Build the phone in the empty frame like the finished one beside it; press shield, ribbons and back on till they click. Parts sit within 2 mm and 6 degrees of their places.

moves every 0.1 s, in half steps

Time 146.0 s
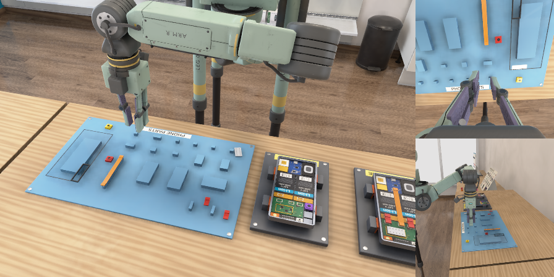C540 R453624414501600500406501533023e544572395

R397502563e378498473
R407506554500502502500e386502483
R433522541e413526484
R460536523e448536484
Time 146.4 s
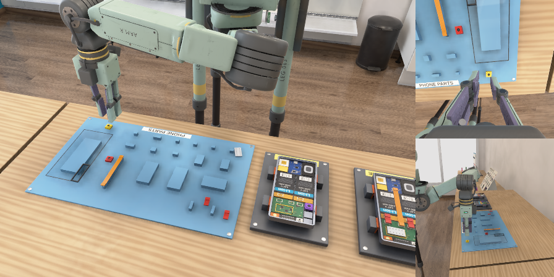C540 R436627425501600500406501534023e520573390

R482534510
R495522503
R500510500
R502504498
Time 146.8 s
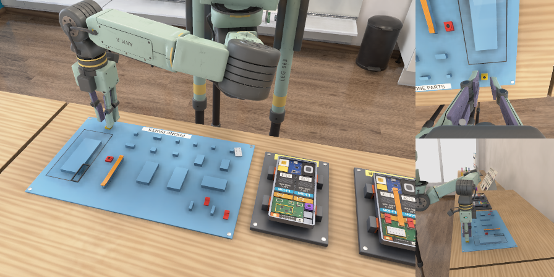C540 R435631425500600500406500534023e517577389

hold
hold
hold
R500510500
R500518500
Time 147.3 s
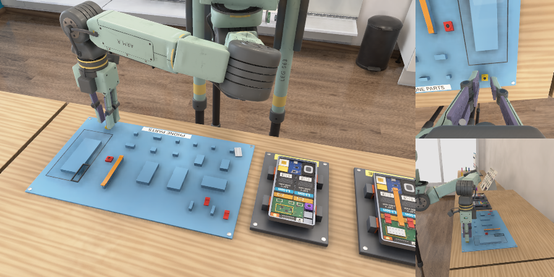C540 R435633425500600500406500534023e518577388

R500520498
R500516500
R500510500
hold
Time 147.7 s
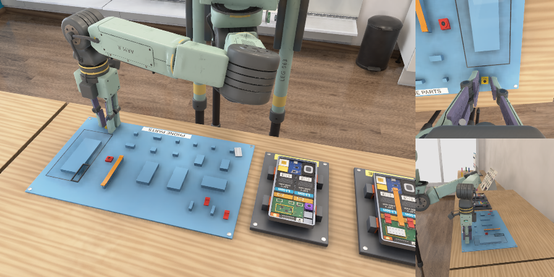C540 R435635425500600500406500534023e518579388

hold
R500500500500500500490
hold
hold
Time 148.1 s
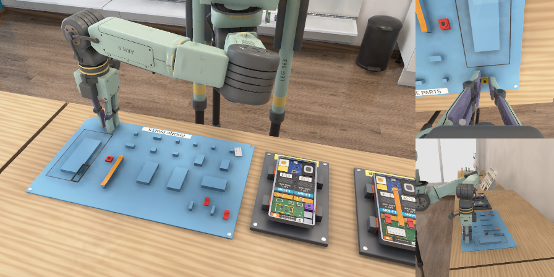C540 R435636425500600500406500534015e518579388

hold
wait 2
R500494500
R502484500
R505462497
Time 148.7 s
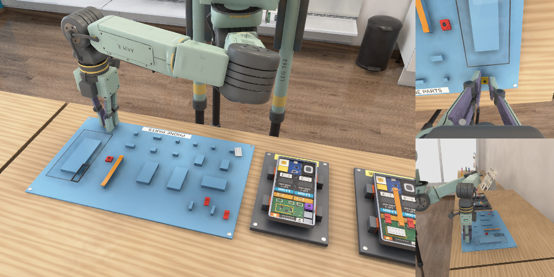C540 R435634425500600500406500534015e518578388

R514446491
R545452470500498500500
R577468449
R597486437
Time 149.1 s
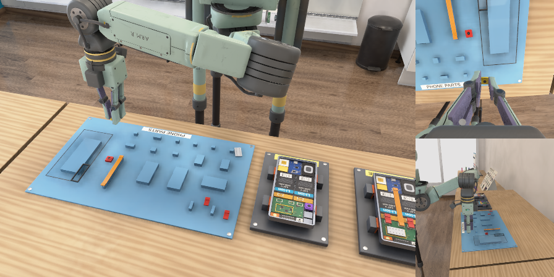C540 R444625419499600500406499534015e529577390

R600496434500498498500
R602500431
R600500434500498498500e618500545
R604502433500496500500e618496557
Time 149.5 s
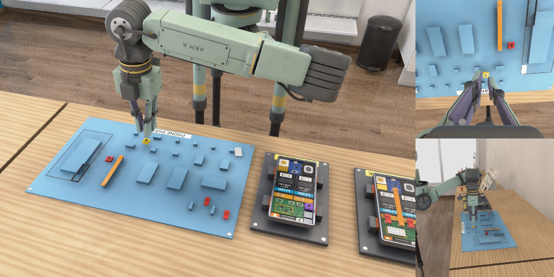C540 R466624405499600500405499532013e554581396

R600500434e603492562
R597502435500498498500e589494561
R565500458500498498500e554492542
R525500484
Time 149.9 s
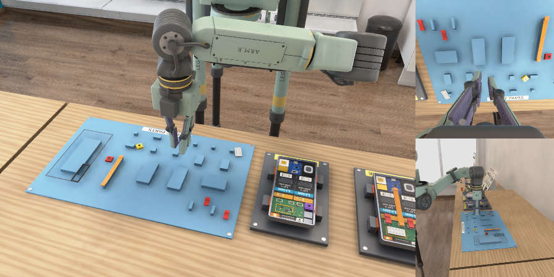C540 R485624393499600501405499530013e572580407

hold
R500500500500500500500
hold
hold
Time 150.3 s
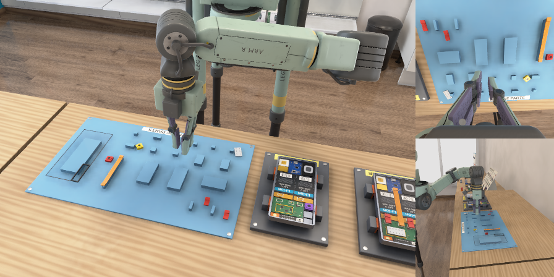C540 R485624393499600501405499530013e573581408

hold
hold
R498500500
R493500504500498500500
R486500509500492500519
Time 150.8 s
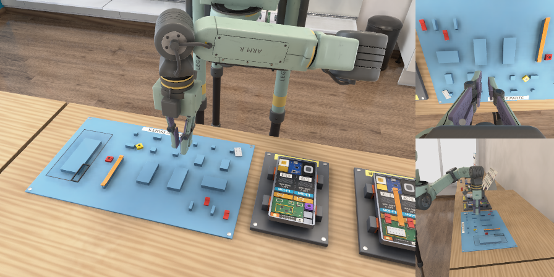C540 R484624394499600500404499529013e572580407

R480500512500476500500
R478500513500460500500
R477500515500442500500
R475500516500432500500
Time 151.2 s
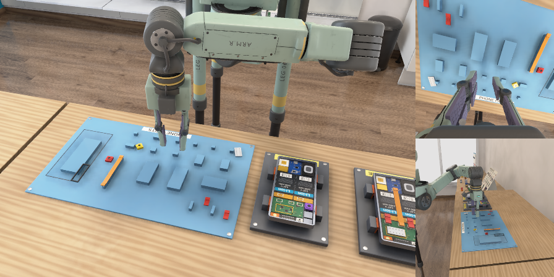C540 R479624397499600500400499496032e569575407

R475500516500428500500e480482494
R476500513500426500500e479494488
R478500513500424500500e480504484
R480500512500424500500e481498488
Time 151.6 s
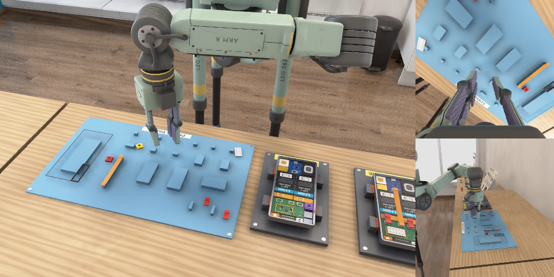C540 R474624399500600499416500446032e565572405

R481500514500426500500e480506484
R478500513500426500500e479494490
R478500513500426502500e480494492
R480500512500426500500e482494492
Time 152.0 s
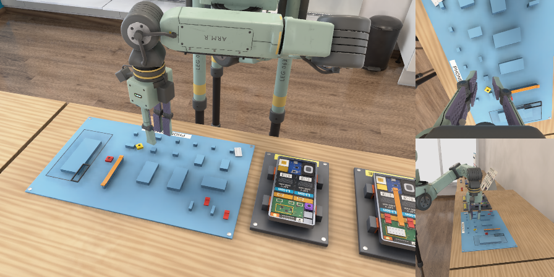C540 R470624402500600499456499410032e560571403

R480500512500426500500e479502486
R478500513500424500500e477500487
R477500515500424502500e477504487
R475502516500428502500e475502487
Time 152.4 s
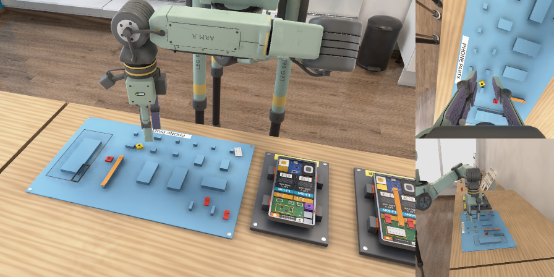C540 R465624405500600499509499400032e556571400

R475504516502430500500e472508483
R475508516502438500500e472510483
R477522515500458500500e474510485
R482534512500480500500
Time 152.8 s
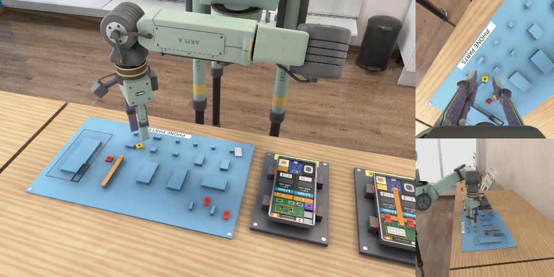C540 R460627408500600500544500410032e550573397

R489530506
R496520501
R500510500
R500506500
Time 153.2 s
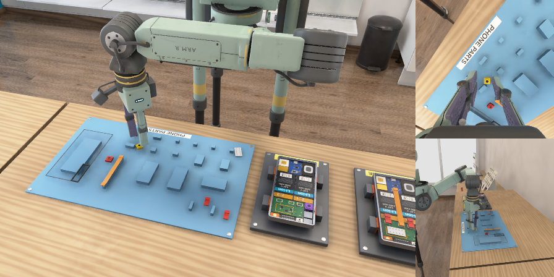C540 R459631408500600500545500411032e548574396

hold
hold
hold
R502508500500502500500
R502516500500504500500
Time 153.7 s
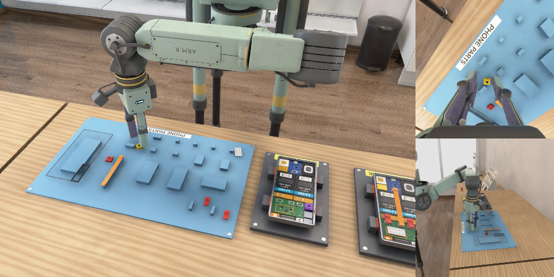C540 R459633408500600500544500410032e549574395

R502520500500504500500
R500516500
R500510500
hold
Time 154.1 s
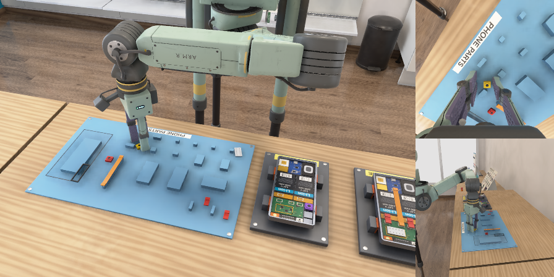C540 R459636408500600500543500410032e549576395

R500502500
R500500500500500500481
hold
hold
hold
